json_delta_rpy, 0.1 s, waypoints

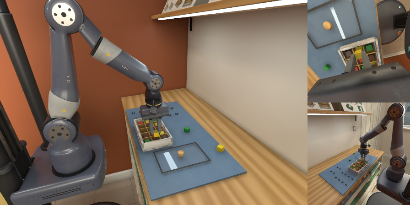R 407 0 89, 0 -1 -100, -100 0 0, 21. Base. Camera 250 -600 509, 23 88 -42, 96 -27 -5

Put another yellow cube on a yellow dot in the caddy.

{"arm": {"position": {"x": 0.5, "y": 0.6, "z": -23.0}, "rotation": {"roll": 0.4, "pitch": -0.1, "yaw": 0.4}, "grip": 0.18}}
